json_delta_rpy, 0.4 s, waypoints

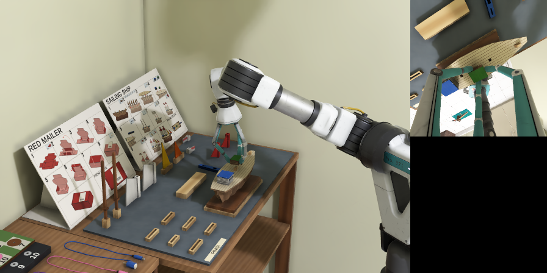R 154 -625 150, -17 9 -98, -88 43 19, 32, tips 0 -23 199, 19 11 199, -19 11 199. Base. Camera 1321 962 1118, -50 -76 -41, -84 54 1

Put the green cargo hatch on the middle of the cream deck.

{"arm": {"position": {"x": 3.4, "y": 4.9, "z": -4.5}, "rotation": {"roll": 0.3, "pitch": -0.2, "yaw": -0.9}, "grip": 0.10, "thumb": {"thumb_x": 0.0, "thumb_y": 5.9, "thumb_z": -1.6}, "index": {"index_x": -5.7, "index_y": -3.4, "index_z": -1.8}, "middle": {"middle_x": 7.2, "middle_y": -6.4, "middle_z": -2.1}}, "base": {"forward": 0.0, "left": -0.2, "turn_left": 0.0}}
